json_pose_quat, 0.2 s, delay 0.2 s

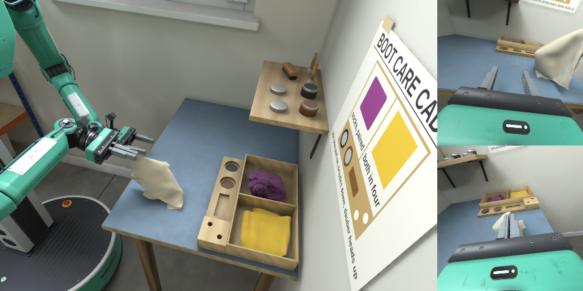R 508 55 166, 98 3 -19, 4 -100 1, 3. L 465 214 55, 100 -1 -6, -1 -100 -1, 55. Base. Camera 860 -443 731, -13 74 -66, 97 24 7
{"right": {"position": [0.508, 0.055, 0.166], "rotation": [0.008, -0.771, -0.017, -0.636], "gripper": 0.003}, "left": {"position": [0.465, 0.214, 0.055], "rotation": [0.001, 0.728, -0.008, 0.685], "gripper": 0.055}, "base": [0.000, 0.000, 0.000]}

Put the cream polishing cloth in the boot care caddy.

{"right": {"position": [0.509, 0.055, 0.166], "gripper": 0.000}, "left": {"position": [0.450, 0.124, 0.048], "rotation": [0.019, 0.662, -0.023, 0.749]}}
